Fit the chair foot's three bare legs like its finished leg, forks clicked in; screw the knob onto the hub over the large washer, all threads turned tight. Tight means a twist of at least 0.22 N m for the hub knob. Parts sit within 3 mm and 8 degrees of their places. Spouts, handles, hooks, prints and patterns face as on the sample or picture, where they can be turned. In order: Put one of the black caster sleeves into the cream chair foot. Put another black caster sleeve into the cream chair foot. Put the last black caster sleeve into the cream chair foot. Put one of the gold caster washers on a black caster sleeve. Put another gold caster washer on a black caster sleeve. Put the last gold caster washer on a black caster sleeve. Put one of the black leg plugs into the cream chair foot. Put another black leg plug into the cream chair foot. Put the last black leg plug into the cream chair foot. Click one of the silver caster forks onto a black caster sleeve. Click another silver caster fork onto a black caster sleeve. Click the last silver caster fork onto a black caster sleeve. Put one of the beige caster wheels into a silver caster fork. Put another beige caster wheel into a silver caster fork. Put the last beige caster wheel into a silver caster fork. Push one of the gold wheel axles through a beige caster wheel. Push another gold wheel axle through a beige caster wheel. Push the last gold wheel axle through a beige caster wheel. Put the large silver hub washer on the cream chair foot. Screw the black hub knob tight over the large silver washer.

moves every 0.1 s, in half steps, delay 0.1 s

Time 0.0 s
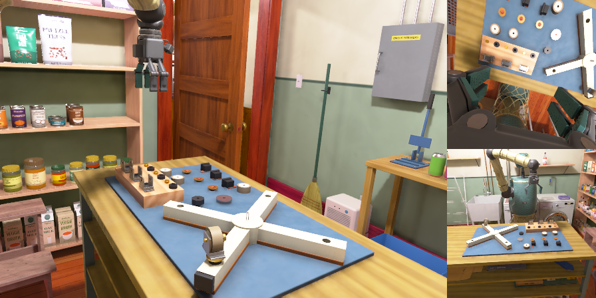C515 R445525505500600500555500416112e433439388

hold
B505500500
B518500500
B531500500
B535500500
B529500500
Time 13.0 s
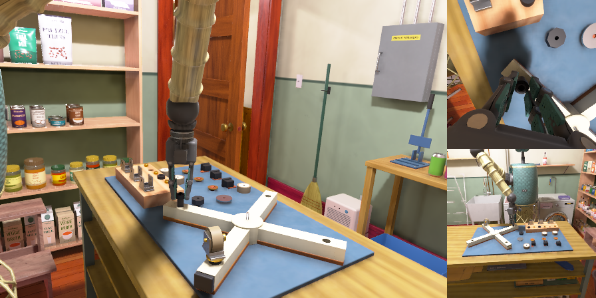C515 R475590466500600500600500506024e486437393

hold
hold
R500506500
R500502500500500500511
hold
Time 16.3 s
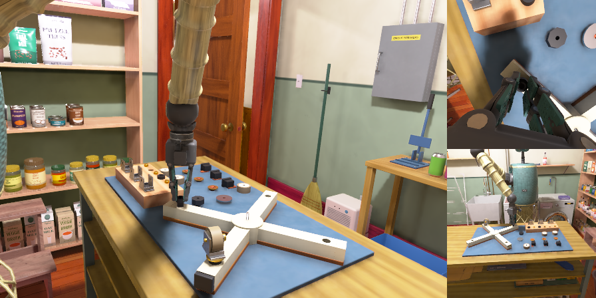C515 R474591466500600500600500506018e486438394

R502536499
R501536497
R499534498
hold
R500526500
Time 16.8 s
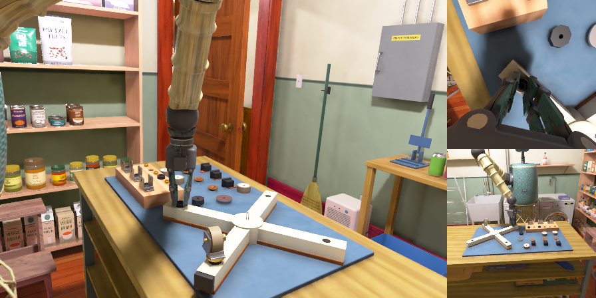C515 R474594466500600500600500506018e487439396

hold
hold
R500514500498500501507
R499500503498500501520e503502496
R495478513e497492490
R491456531500502500505e489482496
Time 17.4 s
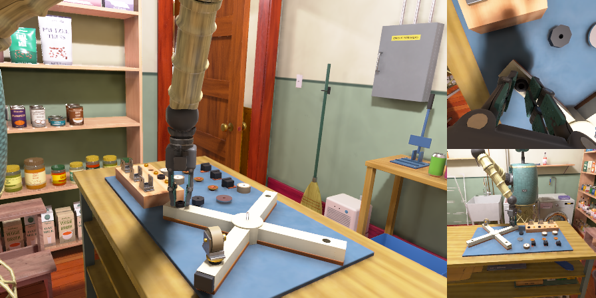C515 R474594466500600499600500506038e487439396

R482458558e487484524
R473474582500500500500e489498554
R472490598e490508574
R473502600e490516580
R472512594e491524582
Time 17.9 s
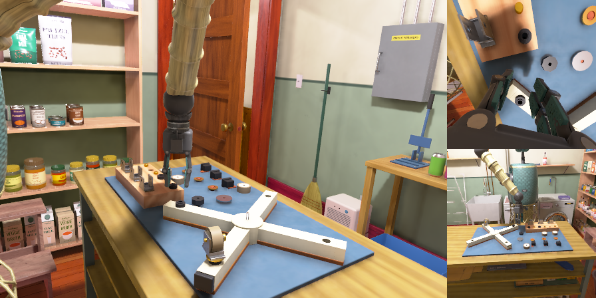C515 R469586486500600499600500506043e483439411

R475520581e492526575
R482530560e494528561
R489538537
R495532513
R499520503
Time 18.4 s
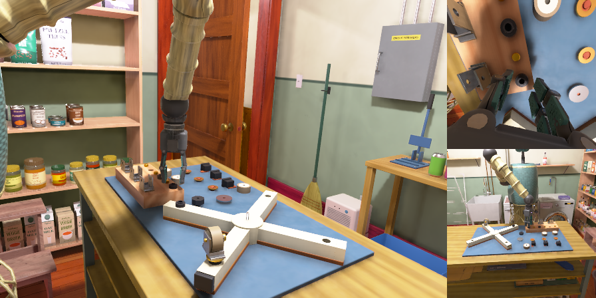C515 R464594503500600499600500506043e482446426

hold
hold
hold
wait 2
R500504500
R500508500
